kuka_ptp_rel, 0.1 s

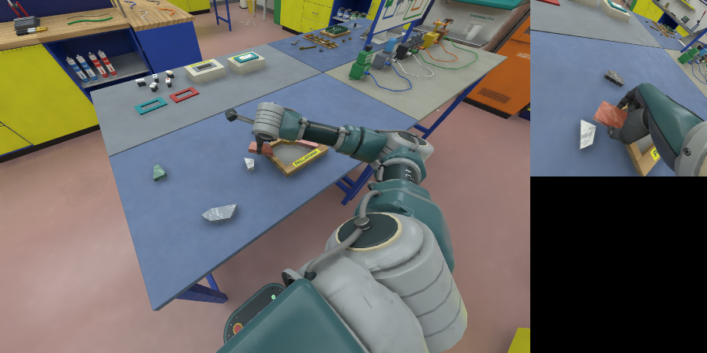R joints 37 67 -41 120 37 -90 92, 510 -321 76, 12 11 -99, 67 -74 0, 24, tips 15 19 124, 15 72 125, 6 45 63, -10 42 56, -22 42 51. Torso joints 692. Base. Camera 112 -49 544, 48 -35 -81, -59 -81 0

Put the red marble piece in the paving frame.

PTP_REL {A1 -0.49, A2 0.22, A3 0.63, A4 -0.24, A5 -0.08, A6 -3.31, A7 4.20}
GRIP(8.7)
